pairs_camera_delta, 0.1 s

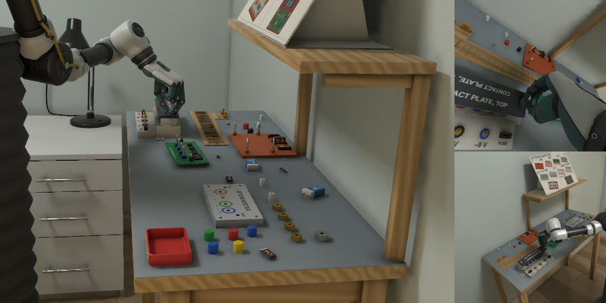R -158 -113 1617, -3 95 30, 100 5 -7, 0, tips 6 41 121, 24 61 125, 6 51 122, -10 43 56, -22 42 51. Base. Camera 474, 4 -95 -31

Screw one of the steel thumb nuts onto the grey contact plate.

position x=-2 y=-3 z=+4 rotation rx=+0.8 ry=-1.6 rz=+0.3 grip=-1 thumb thumb_x=+10 thumb_y=+4 thumb_z=-1 index index_x=-1 index_y=-5 index_z=-2 middle middle_x=+0 middle_y=+4 middle_z=+1 ring ring_x=+0 ring_y=-2 ring_z=+3 little little_x=+0 little_y=+0 little_z=+1 | base forward=+0 left=+0 turn_left=+0.0
